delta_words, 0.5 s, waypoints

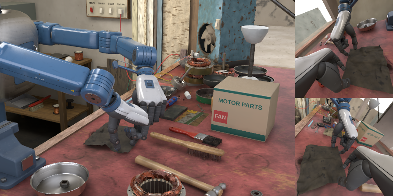R -71 547 1060, -9 99 13, 82 0 57, 20, tips 21 37 177, 22 96 178, 9 61 106, -14 57 93, -31 56 85. L -27 547 1187, -14 99 -4, -32 -1 95, 21, tips 21 -37 177, 22 -96 178, 9 -62 105, -14 -57 94, -30 -56 84. Camera 1452, 0 34 94, 100 0 0

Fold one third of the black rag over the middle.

R left 1 down 6 tipaway 0 close 4t500504500i499496500m500500500r500500500l500500500 L down 6 tipaway 0 close 6t500495500i500505500m499501499r500500500l500500499
